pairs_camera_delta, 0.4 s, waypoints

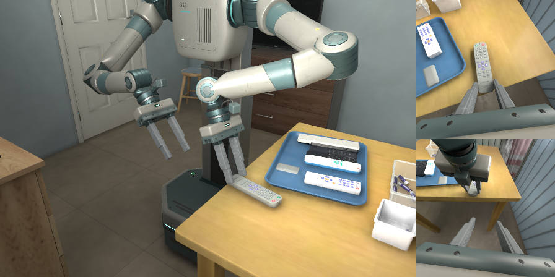R -95 39 955, 49 86 -13, -71 31 -63, 61. L 81 108 907, 29 95 13, -72 30 -63, 45. Camera 526, 0 -90 -44

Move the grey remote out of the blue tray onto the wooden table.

R: position x=+0 y=+0 z=+0 | L: position x=+0 y=+0 z=+0 grip=-10
